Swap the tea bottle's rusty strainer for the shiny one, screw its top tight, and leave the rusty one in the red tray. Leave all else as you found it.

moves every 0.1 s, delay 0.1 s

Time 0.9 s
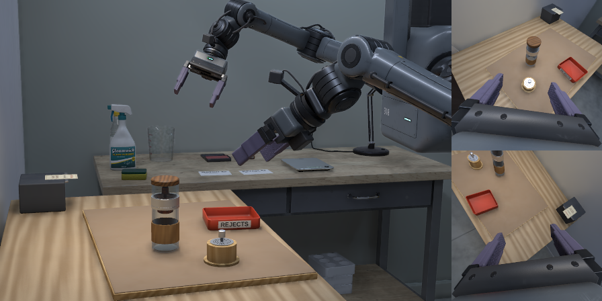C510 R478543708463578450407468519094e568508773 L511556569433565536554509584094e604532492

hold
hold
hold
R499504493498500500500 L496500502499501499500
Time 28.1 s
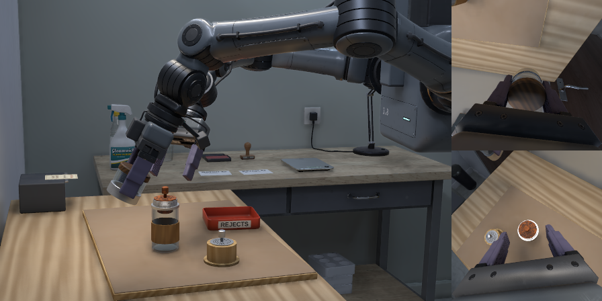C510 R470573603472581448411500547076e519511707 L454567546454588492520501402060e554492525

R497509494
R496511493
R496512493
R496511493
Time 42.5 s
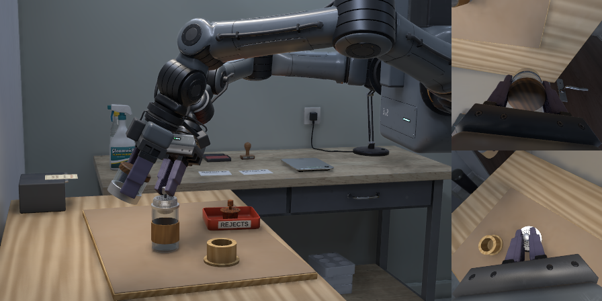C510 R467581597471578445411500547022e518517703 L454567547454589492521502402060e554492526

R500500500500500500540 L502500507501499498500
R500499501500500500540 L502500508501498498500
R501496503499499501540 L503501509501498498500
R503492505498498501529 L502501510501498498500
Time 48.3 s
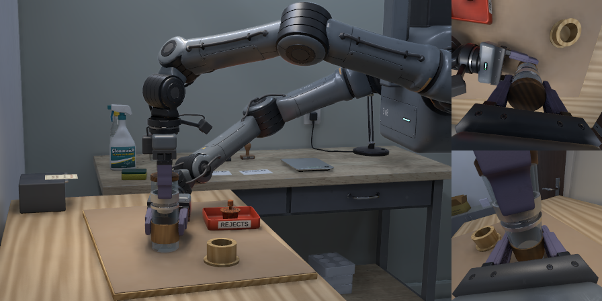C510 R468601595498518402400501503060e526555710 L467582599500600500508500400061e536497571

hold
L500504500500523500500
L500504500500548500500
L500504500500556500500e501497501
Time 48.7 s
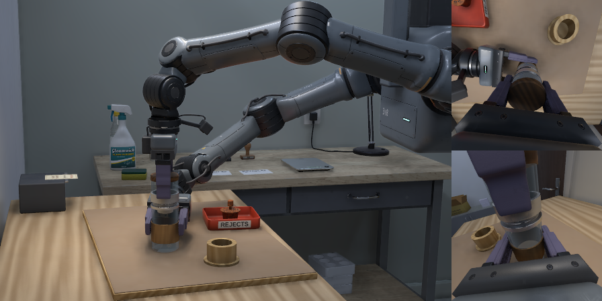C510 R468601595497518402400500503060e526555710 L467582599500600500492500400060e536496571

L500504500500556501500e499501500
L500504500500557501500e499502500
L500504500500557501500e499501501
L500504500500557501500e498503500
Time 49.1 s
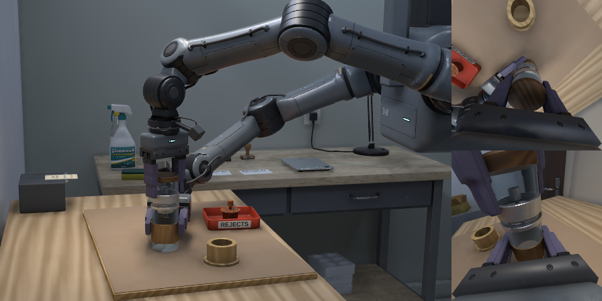C510 R468601595497518402400500503060e526555710 L467583599500600501419501441060e536495571

L500504500499557501500e499503500
L499504500500557501500e499502500
L499504500500557501500e499502500
L499504500500556501500e500500500
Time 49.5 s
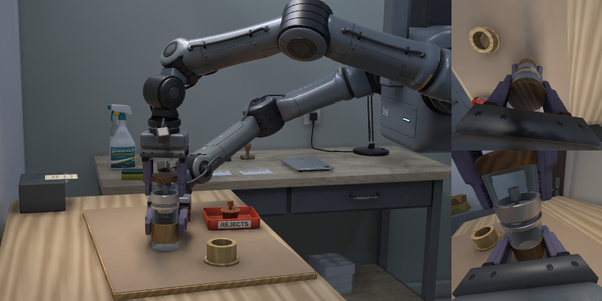C510 R468601595497518402400500503060e526555710 L468583599501600500403500524060e536495571

L499504500500557501500e500501499
L499504500500557501500e499504498
L499504500500557501500e499504497
L499504500501557501500e499503497
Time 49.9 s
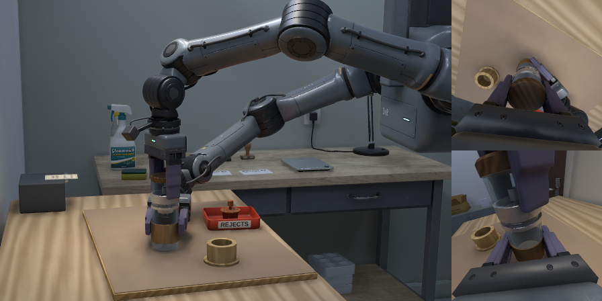C510 R468601595497518402400500503060e526555710 L468583599501600500454501589060e536495572

L499504500501557501500e500501497
L500504501501557501500e500500498
L500504501501557501500e499501498
L500504501501557500500e499503497
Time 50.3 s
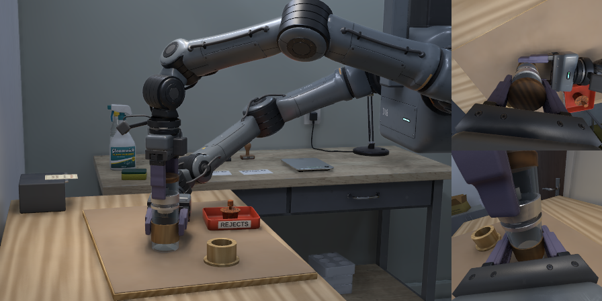C510 R468601595498518402400500502060e526555710 L467583599500600499538500592060e536495572

L500503500501557500500e499503498
L500504500501557500500e499503498
L500504500501557500500e500500499
L500504501501557500500e500500499
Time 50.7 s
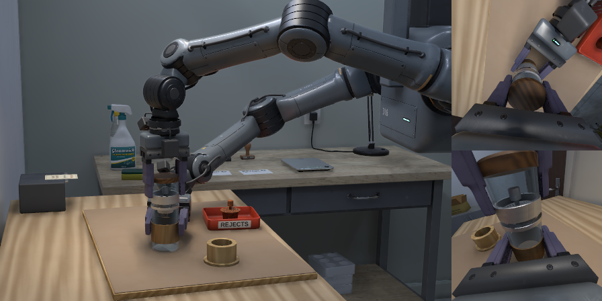C510 R468601595497518402400500503060e526555710 L467583599500600500595500530060e536495571

L500504501500557500500e501498501
L500504500500556500500
L500504500500553500500
L500504500500533500500
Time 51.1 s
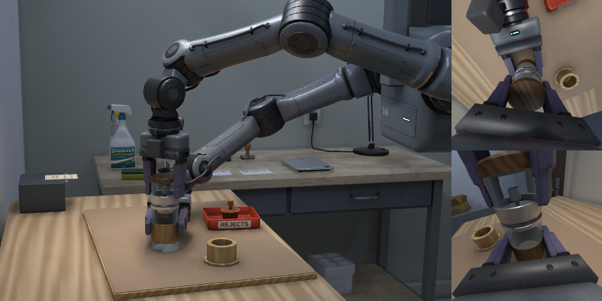C510 R468601595498518402400500503060e526555710 L467583599500600500585500448060e537493572

L500503500500511500500
L500503500500502500500
hold
L500500500
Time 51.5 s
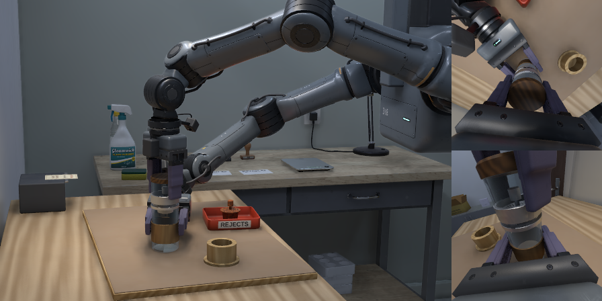C510 R468601595497518402400500503060e526555710 L467583599500600500566500425060e538491573

hold
hold
L500500500
L500500500500500500512
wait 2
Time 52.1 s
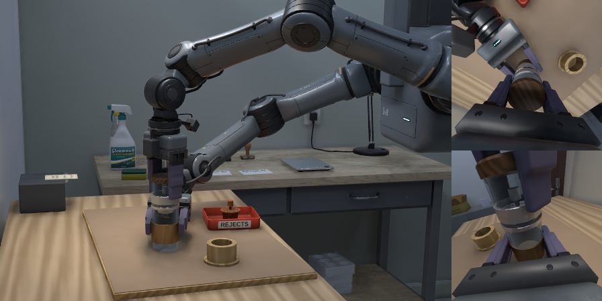C510 R468601595498518402400500502060e526555710 L468583599500600500566500425060e538490573

hold
L500501500500498500500
L500502500500480500500
L500503500500457500500
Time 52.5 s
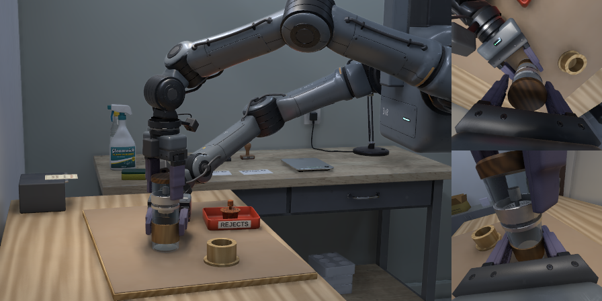C510 R468601595498518402400500502060e526555710 L467583599500600500570500428072e538491573

L500502500500445500500
L500501499500442500500
L501500500500442500500
L501500500500442500500
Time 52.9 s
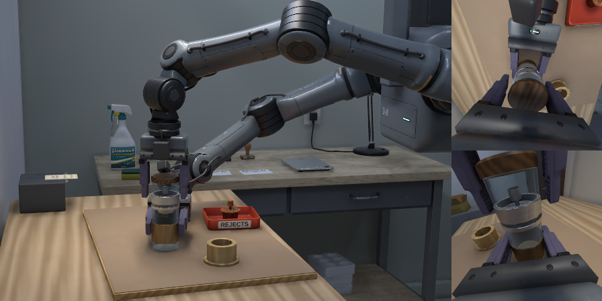C510 R468601595498518402400500502060e526555710 L467584599500600500600500503072e536496571

L500500499500442500500
L500500499500443500500e499504499
L500499500500443500500e500499501
L500499501500442500500e500499502
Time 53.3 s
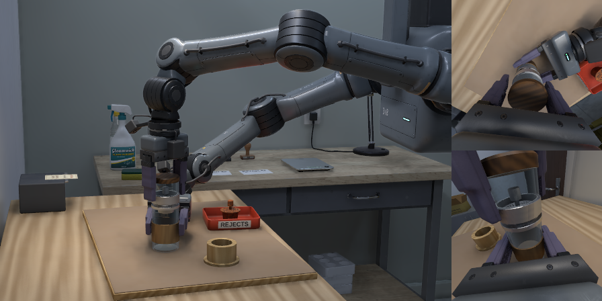C510 R468601595498518402400500502060e526555710 L467584599500600500561500579072e535500569

L500500501500442500500e500500501
L501500500500442500500e500499500
L501500499500442500500e501498498
L500500499500442500500e500500500
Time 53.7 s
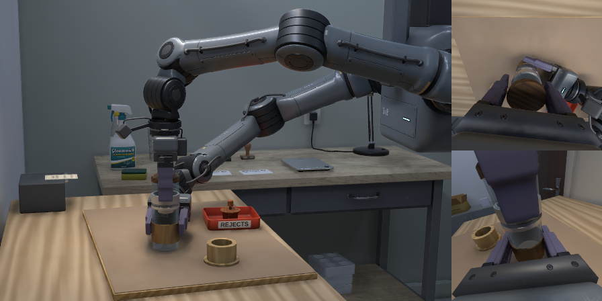C510 R468601595498518402400500502060e526555710 L467584599500600500477500597072e535500570

L500499500500442500500e500501500
L500500501500443500500e500500501
L500500500500442500500e501499499
L500499500500442500500e500500501
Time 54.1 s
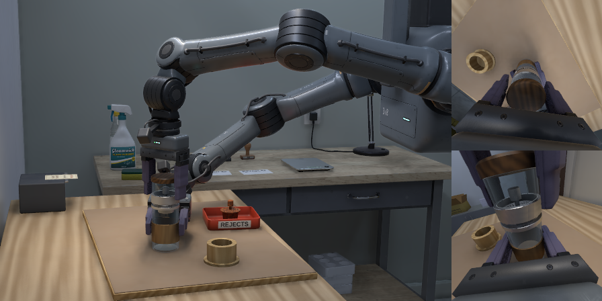C510 R468601595498518402400500502060e526555710 L467584599500600500410500544072e535500570

L500499499500442500500e500499501
L501500500500442500500e500500500
L501500500500442500500e500501499
L500500500501442500500e500499499
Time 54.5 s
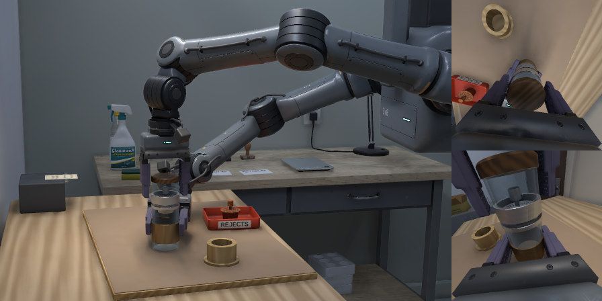C510 R468601595498518402400500502060e526555710 L467583599500600500409500459072e535500570

L500500500501442500500e499499501
L501500499500442499500e500500501
L501500500500442500500e500499500
L500499500500442500500
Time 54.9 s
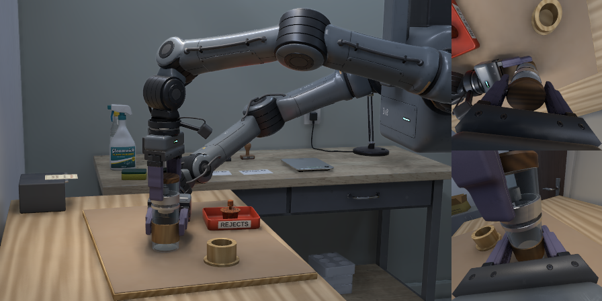C510 R468601595498518402400500502060e526555710 L468583599500600500474500403072e535500570

L500499500500442500500e498508499
L500501500500444500500
L500501500500462500500
L500500499500485500500
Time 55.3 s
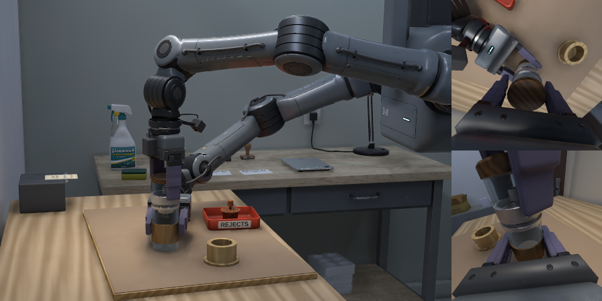C510 R468601595498518402400500502060e526555710 L468583599500600500555500416072e534503569

hold
hold
L500500500500501500460
L500500500500501500460
L500500500500500500460
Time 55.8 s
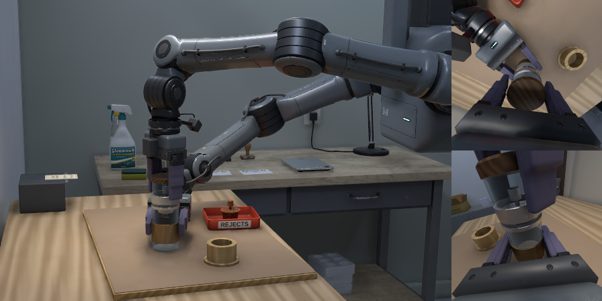C510 R468601595498518402400500502060e526555710 L468583599500600500559500420072e534503569

hold
L500500500500500500460
L500500500500500500490
L500500500500502500490
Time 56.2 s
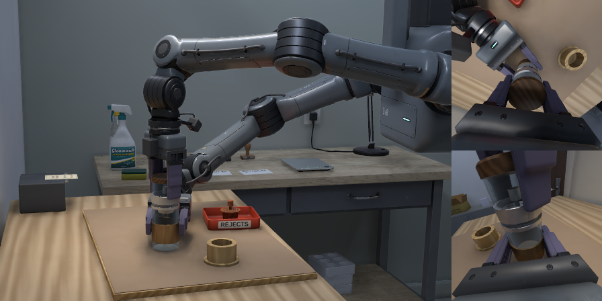C510 R468601595498518402400500502060e526555710 L467583599500600500559500420060e534503569

L500500500500520500490e503488501
L500500500500543500500
L500500500500555500500
L500500500500557500500
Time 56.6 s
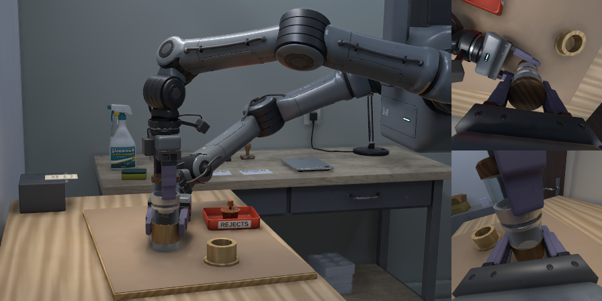C510 R468601595498518402400500502060e526555710 L467583599500600500520500402060e535500570

L501500500500558500500
L500500499500558500500
L500500499500558500500
L500500499500558501500e501496499
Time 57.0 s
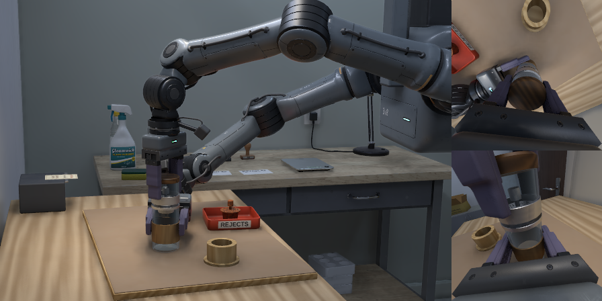C510 R468601595498518402400500502060e526555710 L467583599500600500437500423060e536495571

R500500500 L500501499500558501500e499501499
L500501499500557500500e500501500
L500501499500557500500e501499499
L500501499500558501500e500499499
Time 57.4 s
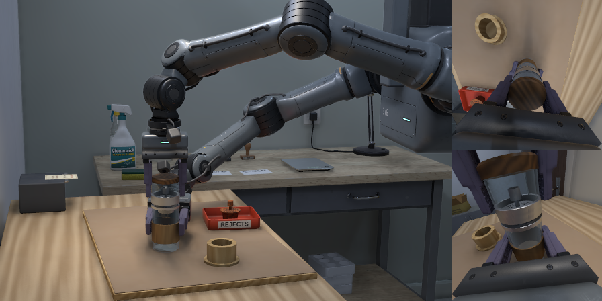C510 R468601595498518402400500502060e526555710 L468583599500600500400500500060e536494571

L499501499500558501500e500500499
L499501499500558501500e500500499
L499501499500558501500e500500499
L499501499500558501500e500500499
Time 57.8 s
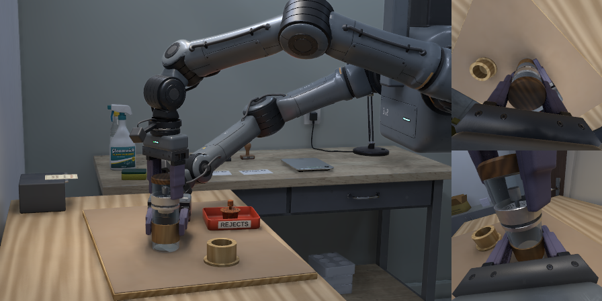C510 R468601595498518402400500502060e526555710 L468583599501600500437500577060e537494571

L498501499500558501500e500501499
L498501499500557501500e500501499
L498501500500557501500e500501498
L499501500500558501500e500500498
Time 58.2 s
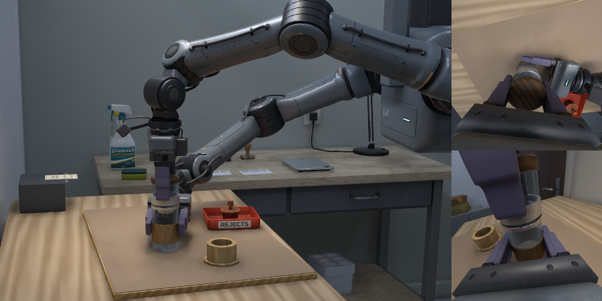C510 R468601595498518402400500502060e526556710 L468583599501600500519500598060e537494571

L499501500501558501500e499501498
L499500500501558501500e499501498
L499500500500558500500e500501500
L499500501500558500500e500501500
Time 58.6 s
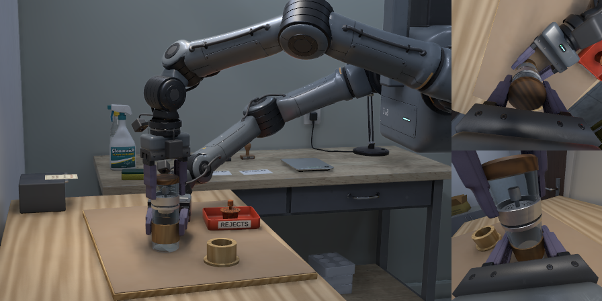C510 R468601595498517402400500502060e526555710 L468583599500600500588500547060e536494571

L499500501501558500500
L499500501501558500500
L500500501500558500500
L500500500500557500500
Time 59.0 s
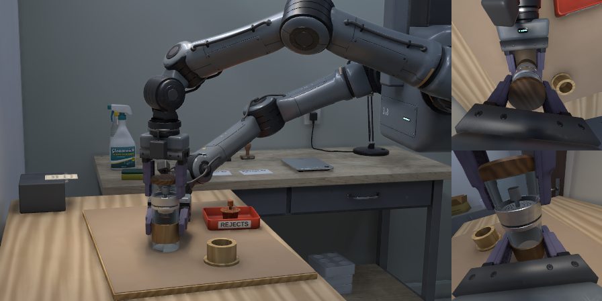C510 R468601595498517402400500502060e526555710 L467584599500600500592500461060e537492572

L500500500500538500500
L500500500500515500500
hold
hold
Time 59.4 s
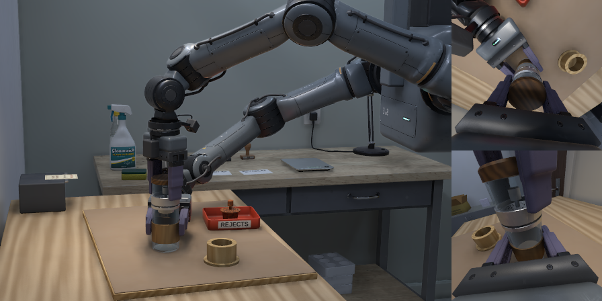C510 R468601595498517402400500502060e526555710 L467584599500600500565500424060e539488574

L500500500500499500512
hold
hold
hold
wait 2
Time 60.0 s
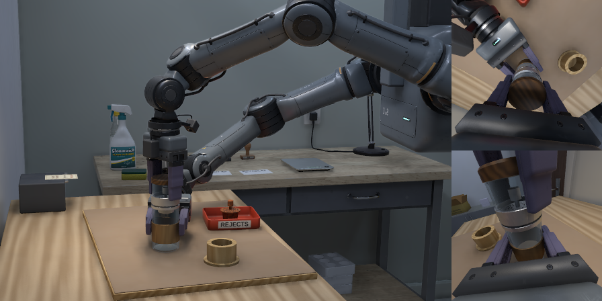C510 R468601595498517402400500502060e526555710 L467584599500600500566500425060e539488574

hold
hold
hold
hold
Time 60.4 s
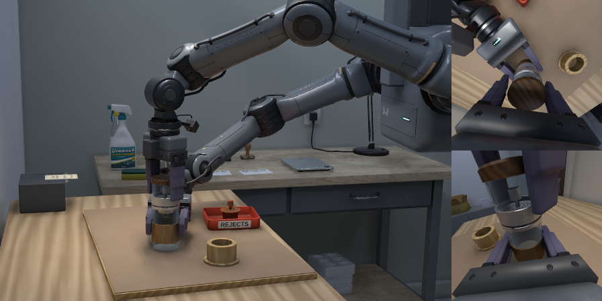C510 R468601595498518402400500502060e526555710 L467584599500600500566500425072e539488574

L500500500500491500500
L500500500500468500500
L500500500500450500500e494516491
L500500500500443500500
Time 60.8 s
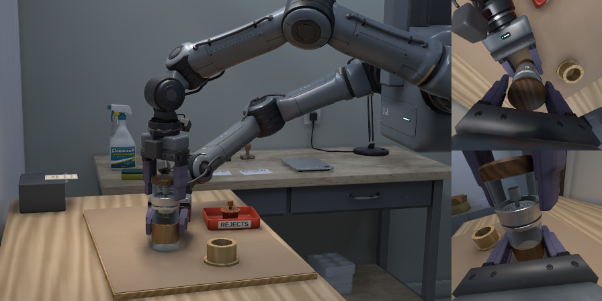C510 R468601595498518402400500502060e526555710 L467584599500600500587500450072e538489573

L500500500500442500500e494519493
L500500500500443500500
L500501499500443500500
L500500499500443500500
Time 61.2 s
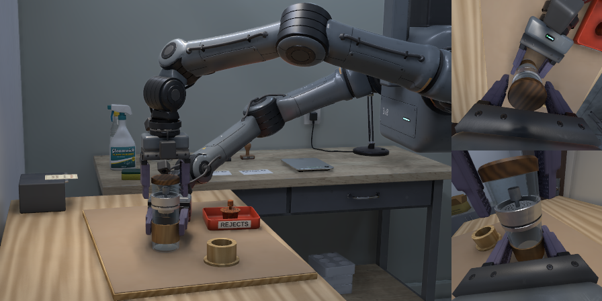C510 R468601595498518402400500502060e526555710 L468584599500600500594500535072e535497570

L500500500500443500500e498505501
L500500501500442500500e500499502
L500500500500442500500e500499501
L500500500500442500500e500499501
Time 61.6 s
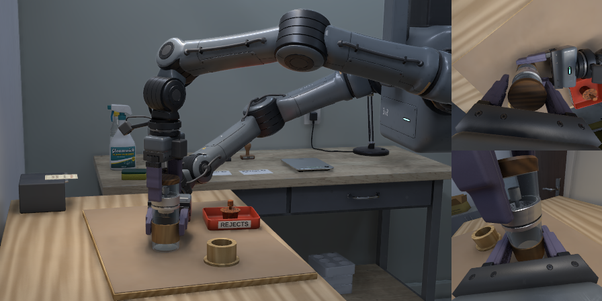C510 R468601595498518402400500502060e526555710 L467584599500600500532500595072e535500569

L500500500500442500500e500499501
L501500501500442500500e500500500
L500500500500442500500e500501499
L500500500500442500500e500500500
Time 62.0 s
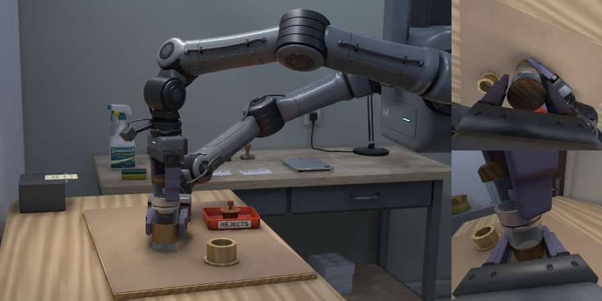C510 R468601595498518402400500502060e526555710 L468584599500600500447500585072e535500569

L500500500500443500500e500500500
L500500500500442500500e500499501
L500500499500442500500e500499501
L500500500500442500500e500500500
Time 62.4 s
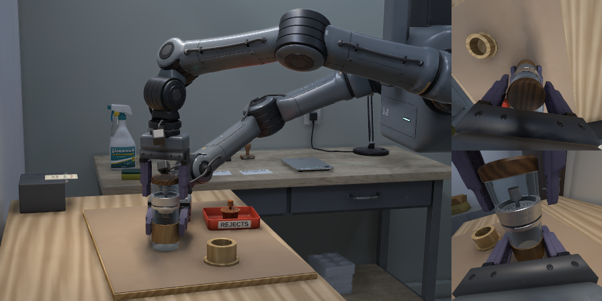C510 R468601595498518402400500502060e526555710 L467584599500600500401500513072e535500569

L500500500500442500500e500501500
L500500500500442500500e500501500
L500500500501443500500e500500499
L500500500501443500500e500499500
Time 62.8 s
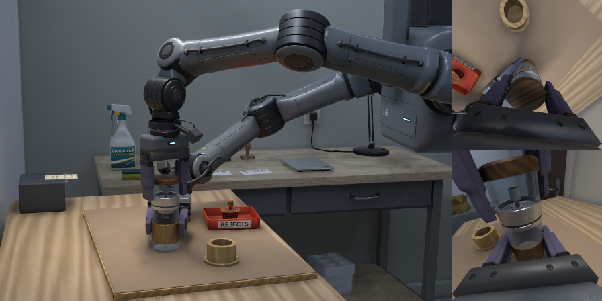C510 R468601595498518402400500502060e526555710 L467584599500600500427500431072e535500569

L500500499500442499500e500500502
L501499500500442500500e499502500
L500500500500442500500e499502500
L500501500500442500500
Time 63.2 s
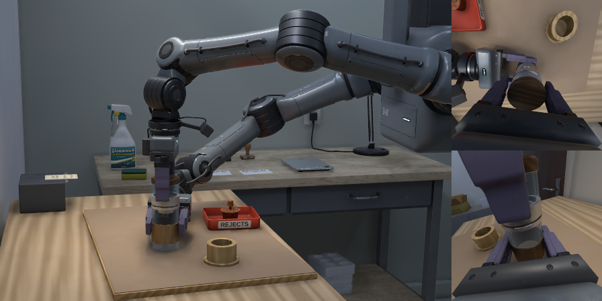C510 R468601595498518402400500502060e526555710 L468584599500600500507500400072e535500569

L500500500500451500500
L501500499500474500500
L500500499500493500500
hold
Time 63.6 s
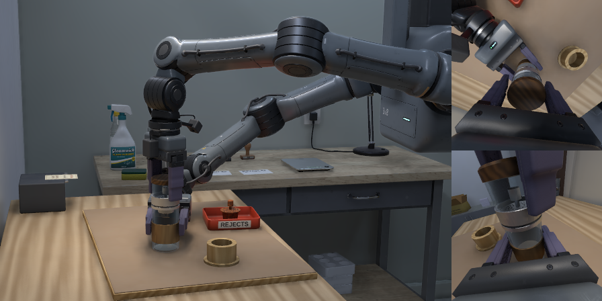C510 R468601595498518402400500502060e526555710 L468584599500600500559500419072e534503569

L500500500
L500500500500500500460
L500500500500500500460
L500500500500500500460
hold
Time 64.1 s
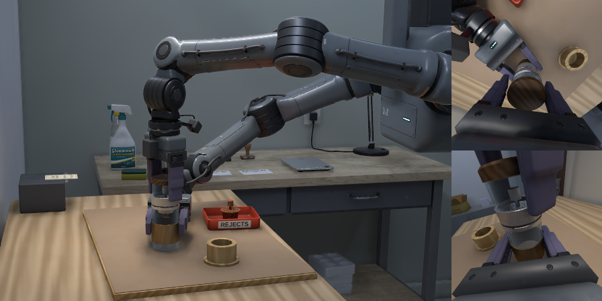C510 R468601595498518402400500502060e526555710 L468584599500600500559500419071e534503569

L500500500500500500460
L500500500500500500490
L500500500500509500490
L500500500500530500490
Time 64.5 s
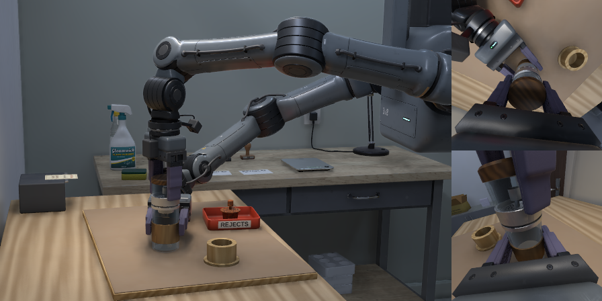C510 R468601595498518402400500502060e526555710 L467584599500600500558500418060e534503569

L500500500500547500500e503488501
L500500500500554500500
L500500500500555500500
L500500500500554500500
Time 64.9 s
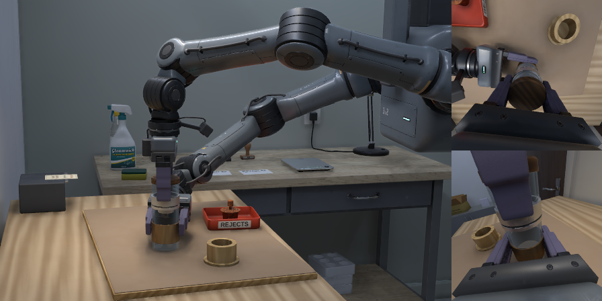C510 R468601595498518402400500502060e526555710 L467584599500600500491500400060e535499570

L501500499500554500500
L501500499500554500500e502493501
L500500499500554500500
L500499499500555500500e501498501
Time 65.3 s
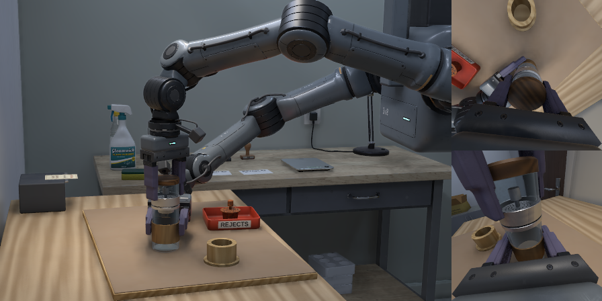C510 R468601595498518402400500502060e526555710 L468584599500600500420500439060e536496570

L500499499500555500500e500503498
L500499499500554501500e499502498
L499499499500554501500e500499500
L499499499499554501500e500499501
